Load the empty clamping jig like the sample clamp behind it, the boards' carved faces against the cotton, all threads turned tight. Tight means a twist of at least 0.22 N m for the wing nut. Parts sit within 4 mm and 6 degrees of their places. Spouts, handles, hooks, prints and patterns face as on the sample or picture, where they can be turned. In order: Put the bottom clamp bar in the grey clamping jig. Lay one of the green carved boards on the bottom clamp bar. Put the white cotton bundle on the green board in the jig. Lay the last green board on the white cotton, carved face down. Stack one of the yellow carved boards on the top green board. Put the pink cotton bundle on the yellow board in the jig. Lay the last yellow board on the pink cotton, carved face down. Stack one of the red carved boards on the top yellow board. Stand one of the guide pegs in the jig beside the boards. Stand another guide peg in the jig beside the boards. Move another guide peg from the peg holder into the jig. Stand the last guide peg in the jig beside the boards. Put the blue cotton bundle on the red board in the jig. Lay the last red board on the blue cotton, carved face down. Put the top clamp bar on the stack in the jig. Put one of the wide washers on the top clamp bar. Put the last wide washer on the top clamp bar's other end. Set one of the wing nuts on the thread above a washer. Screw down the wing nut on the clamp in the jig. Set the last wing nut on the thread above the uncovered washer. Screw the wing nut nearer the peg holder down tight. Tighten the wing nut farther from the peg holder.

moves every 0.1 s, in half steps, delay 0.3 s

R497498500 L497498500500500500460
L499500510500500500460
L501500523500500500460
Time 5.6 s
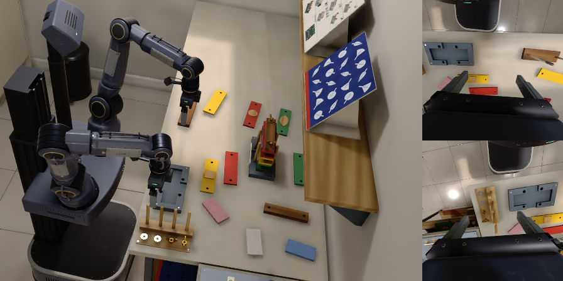C546 R504830487500600500518500598110e427763477 L525828587500600500518500598110e459763627

R499500501 L502502548
L504502575
L506502593500500500460
L508502603500500500460
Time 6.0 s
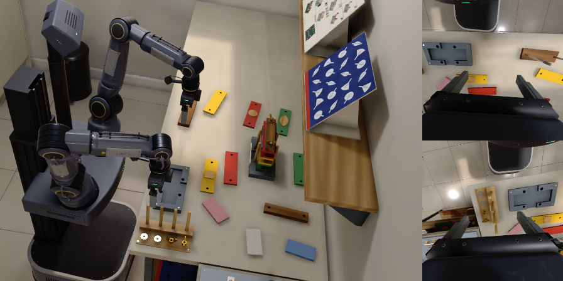C546 R504830487500600500518500598110e427763477 L526828591500600500518500598099e457763628

L508502606500500500460
L507502604
L507504604501500499500
L507504604
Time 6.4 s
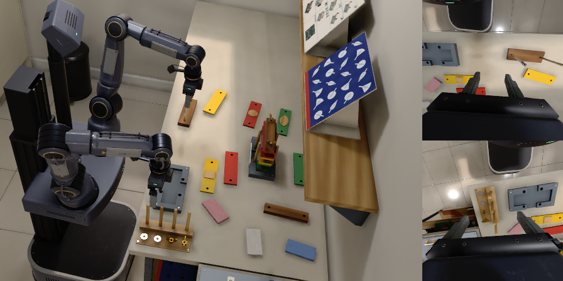C546 R504830488500600500518500598110e427763477 L528829612499600500518501598042e452763631

L508502606
L507502604
L508504606
L507504604
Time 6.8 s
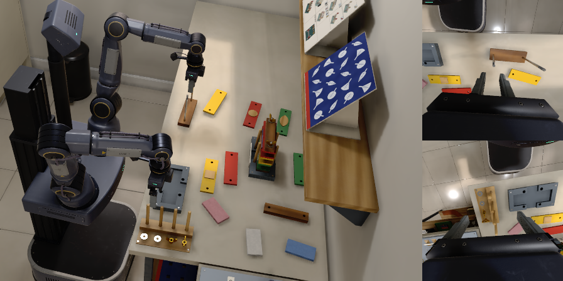C546 R504830488500600500518500598110e427763477 L530830634500600500518500598030e452763632

L507504602
L506504590
L504510566
L501518537
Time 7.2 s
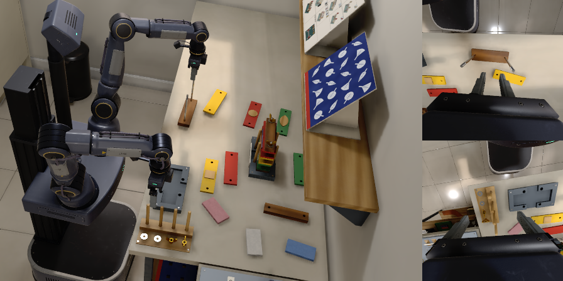C546 R504830488500600500518500598110e427763477 L532831655500600500518500598030e457764633

L498516514
hold
L499500499
hold
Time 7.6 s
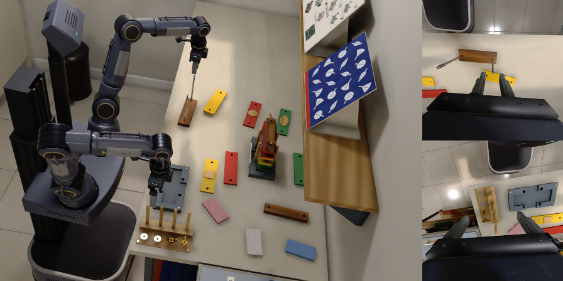C546 R504830488500600500518500598110e427763477 L532834665500600500518500598030e461766634

hold
hold
hold
L496496499
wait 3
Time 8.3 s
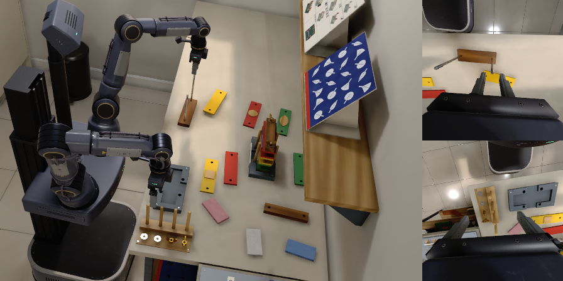C546 R504830488500600500518500598110e427763477 L532834665500600500518500598030e461766634

R499498499 L499498499
R499490499e500492500 L499490499e501492499
R497478500e500480500 L499478499e501480499
R497466500e500466500 L497464500e500466500
R497454500e500458500 L497454500e500458500
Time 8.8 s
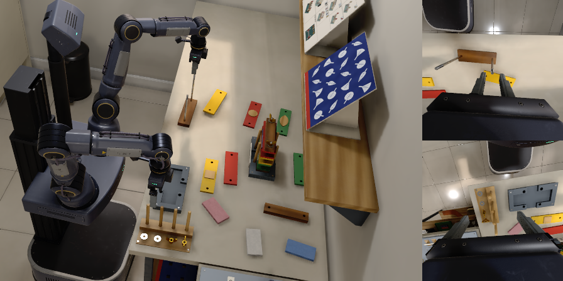C546 R504830488500600500518500598110e427763477 L532834665500600500518500598030e461765634

R499444499e500454500 L497444500e500454500
R499446499e500456500 L499446499e500456500
R499452499e500456500 L499450499e500456500
R497458500e500456500 L497456500e501458501
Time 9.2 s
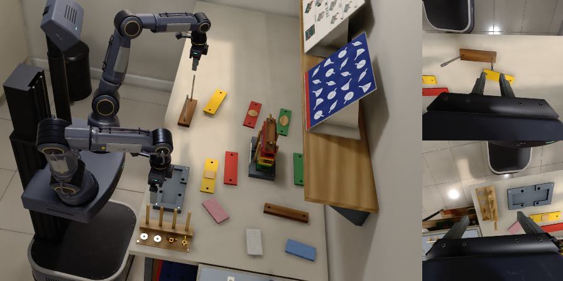C546 R504822488500600500518500598110e427755477 L532826665500600500518500598030e461757634

R497456500e500456500 L497456500e501456501
R497456500e500456500 L497456500e500458500
R499456499e500458500 L499456499e501458499
R499456499e500456500 L499456499e501456499
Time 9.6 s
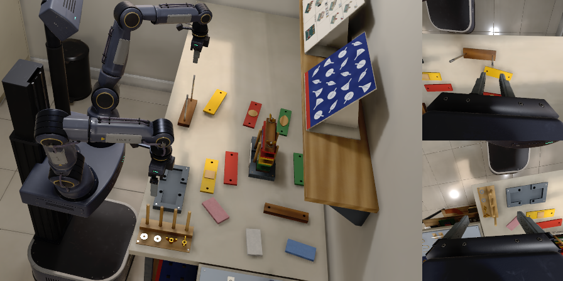C546 R504812488500600500518500598110e427745477 L532816665500600500518500598030e461748634

R499458499e500456500 L497456500e501456501
R497458500e500456500 L497458500e501456501
R497456500e500456500 L497454500e500456500
R497458500e500458500 L499458499e500458500
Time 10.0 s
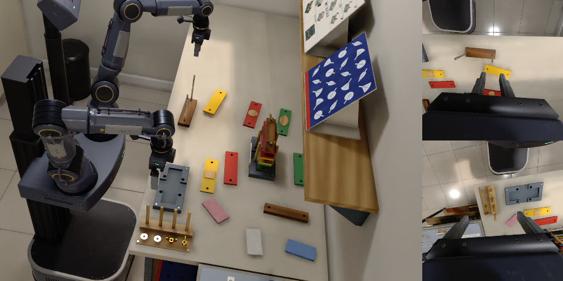C546 R504803487500600500518500598110e427737477 L532807665500600500518500598030e461739634

R499464499e501458499 L499462499e501458501
R499476499e501466499 L497478500e503466500
L497490500
hold
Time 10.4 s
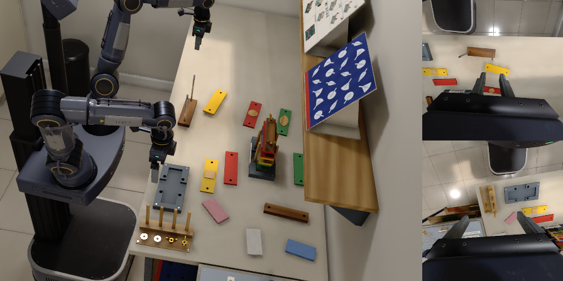C546 R504794488500600500518500598110e427728477 L532798665500600500518500598030e461730634

hold
hold
hold
L499512499
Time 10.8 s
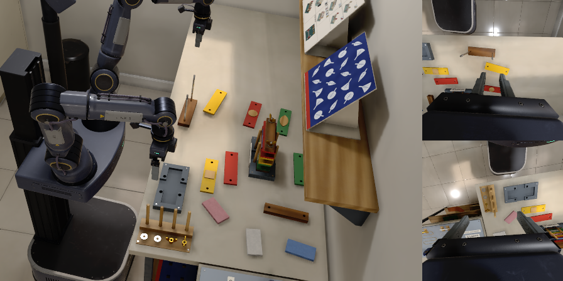C546 R504792487500600500518500598110e427726477 L532797665500600500518500598030e461728634

L499530499
L497560500
L497584500
L497600497
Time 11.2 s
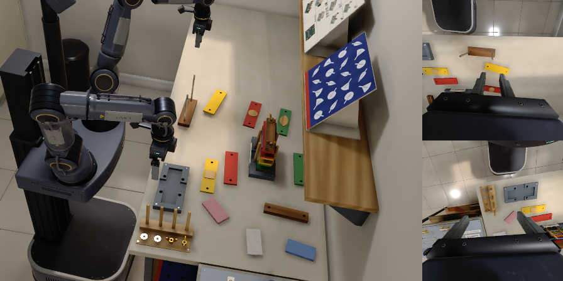C546 R504792488500600500518500598110e427726477 L532800665500600500518500598030e462728634

L497602497
L499600499
L499592499
L497570500
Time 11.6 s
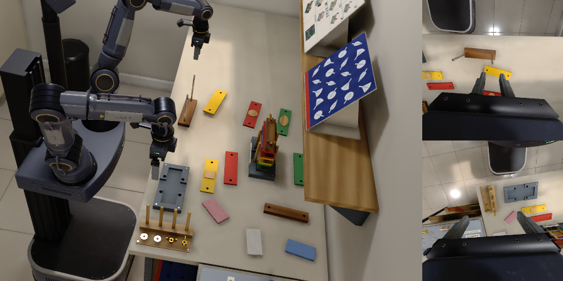C546 R504792488500600500518500598110e427726477 L532819665500600500518500598030e467730635

L497544500
L497520500
hold
hold
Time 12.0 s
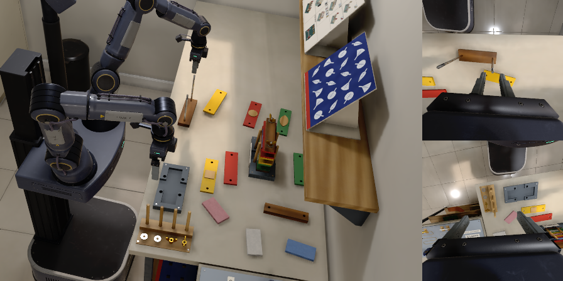C546 R504792488500600500518500598110e427726477 L532835665500600500518500598030e473733636

hold
hold
L499498499
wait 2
L499514499
L499532499
R497500500 L499550499
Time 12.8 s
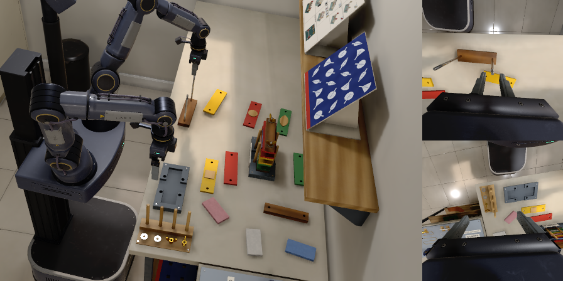C546 R504792488500600500518500598110e427726477 L532835665500600500518500598030e473733636

L499554499500502500500
L499554499
L499542499
L499522499
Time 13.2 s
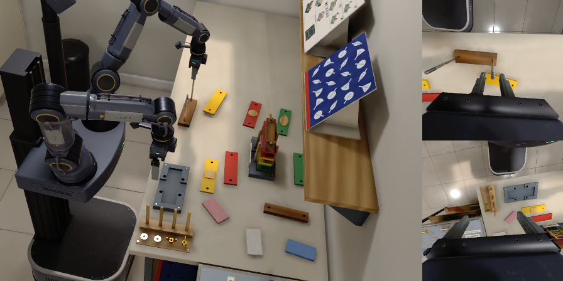C546 R504792488500600500518500598110e427726477 L533845665500600500519500598030e478736637

hold
hold
L499498499499500499470
hold
